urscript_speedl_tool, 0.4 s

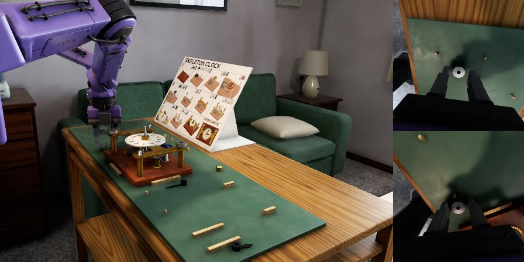R -271 358 975, 0 100 0, 96 0 29, 40. L -330 340 1161, 0 100 0, 89 0 45, 40. Base. Camera 1179, 1 30 95, 100 -3 0

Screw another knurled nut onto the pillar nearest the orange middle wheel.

speedl(in_tool([0.001, -0.001, 0.001, 0.00, 0.00, 0.00]), a=5) # right
rq_move(146) # right
speedl(in_tool([0.000, 0.000, 0.000, 0.00, 0.00, 0.00]), a=5) # left
rq_move(148) # left
set_base([0.000, 0.000, 0.000])
